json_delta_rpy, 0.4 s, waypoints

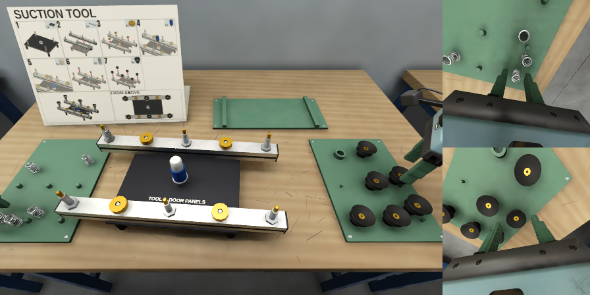R 454 -407 916, 0 0 -100, 80 -60 0, 60. L 363 450 885, 0 0 -100, -100 -7 0, 33. Base. Head 0 50. Camera 200 0 1281, 65 0 -76, 0 -100 0

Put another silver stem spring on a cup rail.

{"right": {"position": {"x": -0.1, "y": 0.0, "z": 0.0}, "rotation": {"roll": -0.1, "pitch": 0.0, "yaw": 0.0}}, "left": {"position": {"x": 0.4, "y": 0.0, "z": -3.2}, "rotation": {"roll": 0.0, "pitch": -0.1, "yaw": 0.0}, "grip": 0.00}}
